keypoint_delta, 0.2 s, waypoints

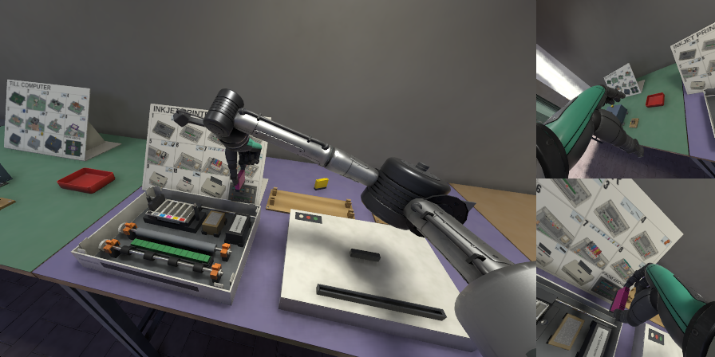R -63 289 448, 0 100 1, 23 -1 97, 30, tips 14 15 124, 15 74 125, 6 45 62, -10 43 56, -22 42 51. L -519 64 204, -12 94 32, 32 34 -89, 96, tips 15 12 123, 21 -106 124, 4 -106 125, -13 -107 122, -28 -104 102. Base. Camera 439, 3 56 83, 100 -6 0

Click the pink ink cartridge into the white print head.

R446500488503500515496501486t501520497i503481496m500500500r500500500l500500500 L500500500500500500501500500 B500500500
